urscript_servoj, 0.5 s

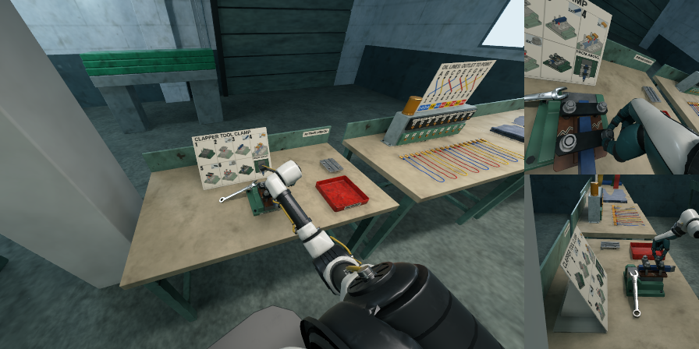R joints 16 25 96 1 -83 52, 505 -434 989, 10 8 -99, 64 -77 0, 5, tips 16 32 124, 16 61 125, 7 44 65, -10 40 58, -22 41 53. Torso joints 456. Base. Camera 62 -50 1568, 65 -41 -65, -53 -85 0
servoj([0.2818, 0.4346, 1.6841, 0.0089, -1.4537, 0.9134])
rq_move(242)
set_thumb([0.016, 0.032, 0.124])
set_index([0.016, 0.061, 0.125])
set_middle([0.007, 0.044, 0.065])
set_ring([-0.010, 0.040, 0.058])
set_little([-0.022, 0.041, 0.053])
set_torso([0.456])
set_base([0.000, 0.000, 0.0000])

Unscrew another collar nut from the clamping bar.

servoj([0.2510, 0.6802, 1.6928, 0.7036, -1.2588, -0.1948])
rq_move(255)
set_thumb([0.016, 0.048, 0.119])
set_index([0.018, 0.049, 0.121])
set_middle([0.007, 0.045, 0.063])
set_ring([-0.011, 0.042, 0.056])
set_little([-0.021, 0.042, 0.051])
set_base([0.000, 0.000, -0.0001])
